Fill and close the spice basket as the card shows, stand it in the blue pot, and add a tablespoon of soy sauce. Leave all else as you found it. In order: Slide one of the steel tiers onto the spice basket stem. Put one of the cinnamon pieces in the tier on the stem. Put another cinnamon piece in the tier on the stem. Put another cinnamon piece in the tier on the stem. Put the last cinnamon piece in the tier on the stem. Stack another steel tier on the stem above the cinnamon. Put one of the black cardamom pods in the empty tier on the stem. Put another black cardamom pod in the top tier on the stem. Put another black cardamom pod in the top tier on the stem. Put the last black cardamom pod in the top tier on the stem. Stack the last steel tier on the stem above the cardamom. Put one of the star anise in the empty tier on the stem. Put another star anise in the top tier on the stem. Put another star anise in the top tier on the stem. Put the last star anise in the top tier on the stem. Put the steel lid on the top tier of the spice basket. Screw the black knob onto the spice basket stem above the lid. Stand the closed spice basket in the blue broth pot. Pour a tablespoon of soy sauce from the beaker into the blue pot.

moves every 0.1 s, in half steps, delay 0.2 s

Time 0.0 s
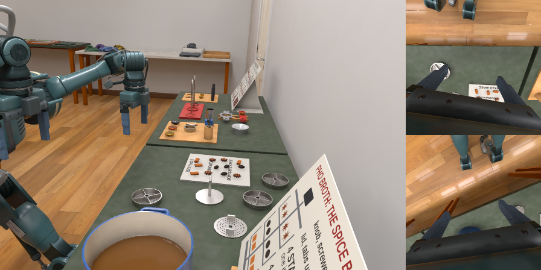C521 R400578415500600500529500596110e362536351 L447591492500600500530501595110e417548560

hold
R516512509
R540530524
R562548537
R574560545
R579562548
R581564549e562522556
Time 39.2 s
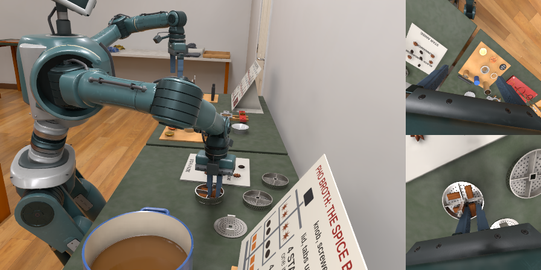C521 R513627455500600501596500474014e490540391 L474560573500600499468501595110e409516610

R499500502500500500500
R500500500
R501494498
R499468491
R498438484500500500540
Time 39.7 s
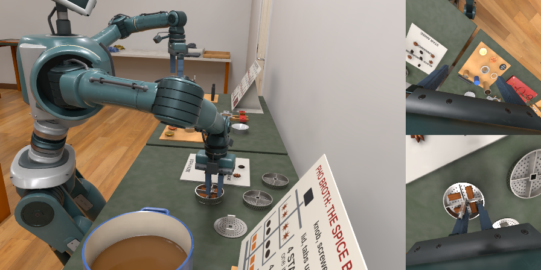C521 R513627455500600500596500473023e490540391 L474560573500600499468501595110e409516610

R504416480500498500540e474466465
R517412481500496500540e477466473
R552446496500490500540e503480508
R586490513499484502540e530494543
R600526521499482502540e541510561
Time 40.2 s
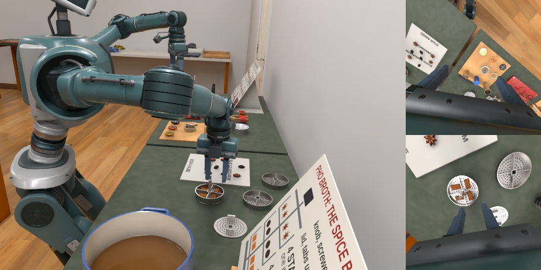C521 R515609451501600500597500476047e486533386 L474559573500600499468501595110e409516610

R595544521500484500540e540520565
R587556520500484500538
R577560518500486500500
R557552513501490498500
R538536508501492498500
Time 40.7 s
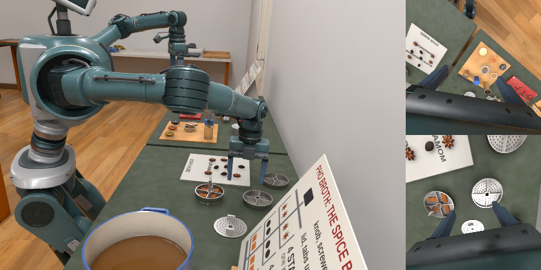C521 R540618456499600500600501491092e496539404 L474559573500600500468500595110e409516610

R520518504
hold
R500502500
hold
hold
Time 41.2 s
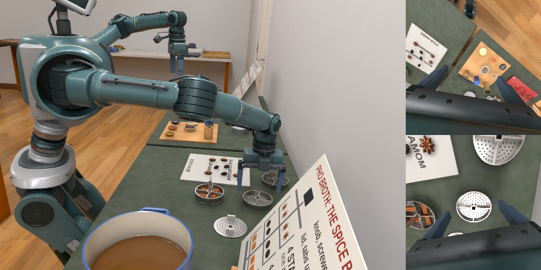C521 R548624458500600500600500495108e498543408 L474560573500600499468501595110e409516610

hold
R499520493
R497538486
R499542487
R500532496
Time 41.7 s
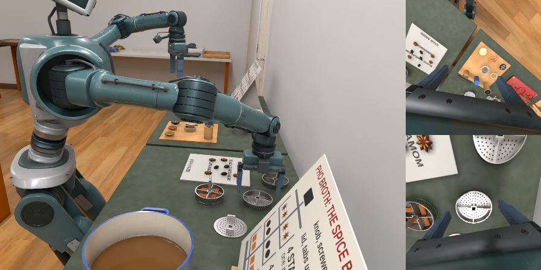C521 R547628456500600500600500495108e498545408 L474560573500600499468501595110e409516610

R500520500498500499500
hold
R500500500
R498500499500500500473
R500500500
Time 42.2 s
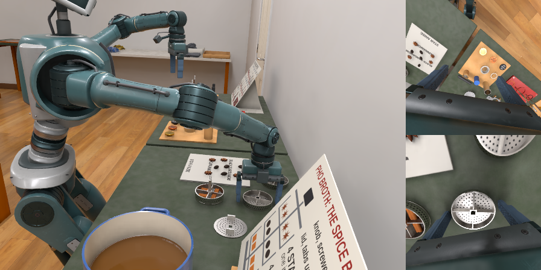C521 R547633456500600500600500495108e498547409 L474560573500600499468501595110e409516610

hold
hold
hold
hold
hold
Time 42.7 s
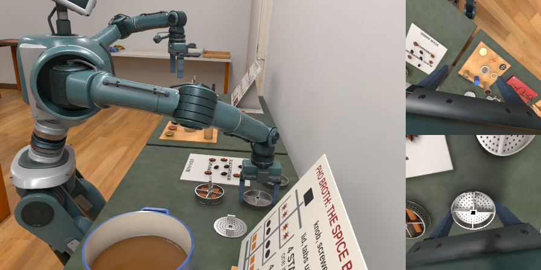C521 R547633456500600500600500495088e498547409 L474560573500600499468501595110e409516610

hold
R500474500
R496444500
R481424503
R461422505500498500500
R440432509
R422448510500496500500e480462461
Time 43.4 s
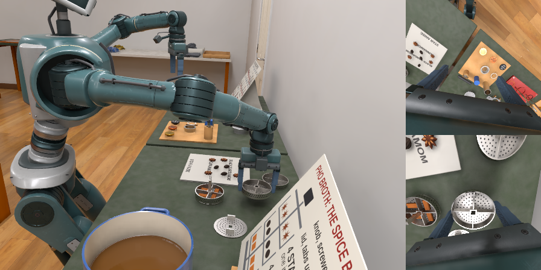C521 R543619456501600500600499496088e496540403 L474560573500600499468501595110e409516610

R413464511
R410476512501496503500
R410492512501496503500
R417502512500496500500
R435506509500496500500
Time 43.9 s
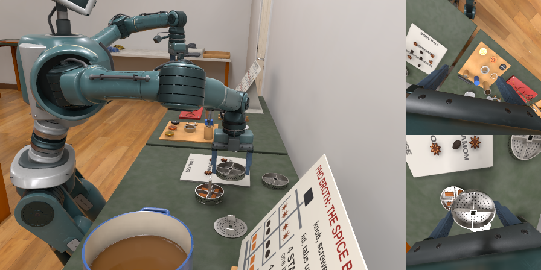C521 R520610459500600500600500499088e491533394 L474560573500600499468501595110e409516610

R458504506
R480504502
hold
hold
hold
